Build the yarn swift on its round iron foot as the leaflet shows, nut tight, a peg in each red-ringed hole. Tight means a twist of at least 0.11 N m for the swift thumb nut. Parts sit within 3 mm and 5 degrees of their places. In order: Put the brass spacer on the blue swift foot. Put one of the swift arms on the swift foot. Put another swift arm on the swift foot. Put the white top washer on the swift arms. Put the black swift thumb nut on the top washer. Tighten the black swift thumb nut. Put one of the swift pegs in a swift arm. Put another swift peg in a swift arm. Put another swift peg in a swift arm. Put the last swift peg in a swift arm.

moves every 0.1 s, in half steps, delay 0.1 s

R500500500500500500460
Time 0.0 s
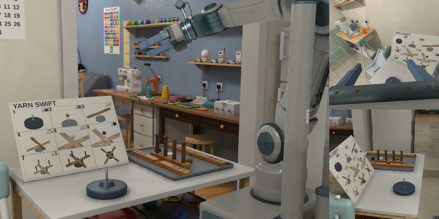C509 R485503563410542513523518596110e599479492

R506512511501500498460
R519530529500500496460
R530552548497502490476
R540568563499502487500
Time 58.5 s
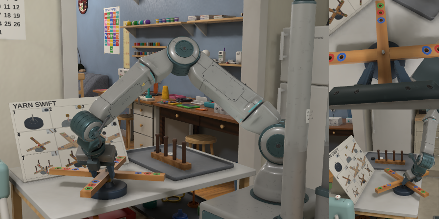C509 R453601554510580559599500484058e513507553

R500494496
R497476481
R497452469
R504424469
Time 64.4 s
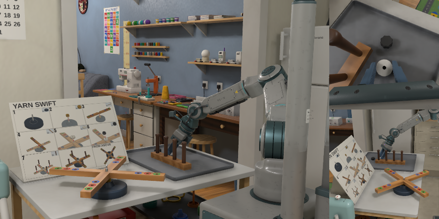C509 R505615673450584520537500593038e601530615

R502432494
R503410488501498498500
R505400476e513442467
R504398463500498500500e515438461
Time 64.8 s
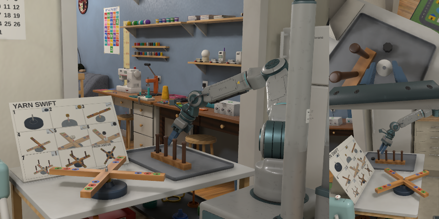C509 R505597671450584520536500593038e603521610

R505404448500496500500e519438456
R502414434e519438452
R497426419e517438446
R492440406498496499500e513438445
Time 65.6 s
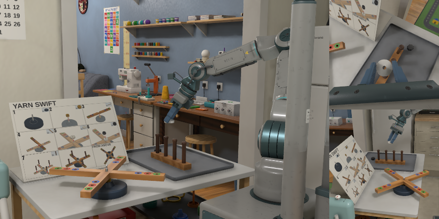C509 R502572636449584518532500595038e606495588

R454500398498496499500
R449506400
R446512403500496500500
R442514406500496500500
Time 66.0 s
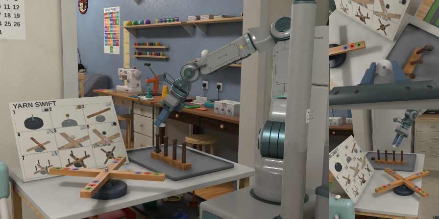C509 R493572618449584516531500595038e600488581

R439518409500496500500
R436520410500496500500
R436522412
R433524413500498500500
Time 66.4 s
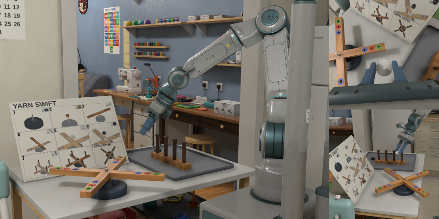C509 R480576598448584515528500596038e586482574

R432526415500496500500
R432526417
R435526419500498500500
R438526422500498500500
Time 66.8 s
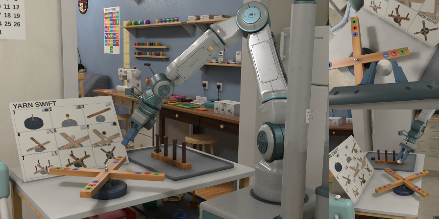C509 R466582581448584514526500596038e569480566

R447526427500498500500e432504465
R456526437500498500500e440506466
R466524446
R476522456499498502500
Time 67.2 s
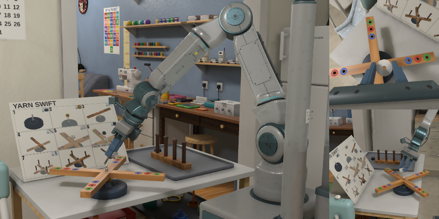C509 R455588566448585514525500597038e554481559

R486516471
R494508487
hold
hold
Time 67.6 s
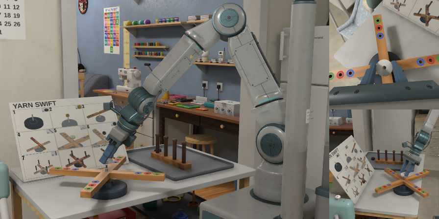C509 R452590561448584513524500597038e549482556

hold
R500500500
R499504502
R499506502
R499506502
R499506502
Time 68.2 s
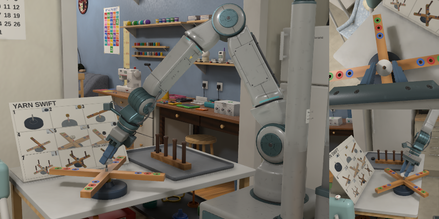C509 R452591561448584513524500597038e548482556

R499508502
R500510500
R502510501
R502510501
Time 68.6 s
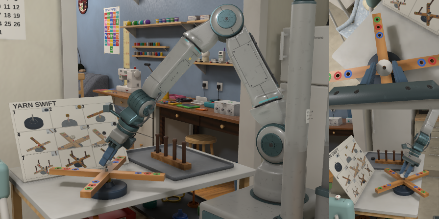C509 R452593562448584513524500597038e547483556

R500510500
R500510500
R500510500
R500510500
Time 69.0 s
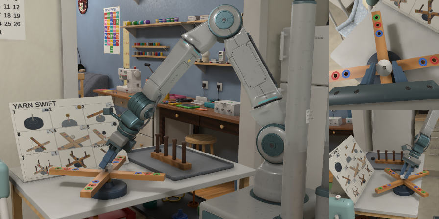C509 R452595562448584513524500597038e545483555

R500510500
R500512500
R500510500
R500506500
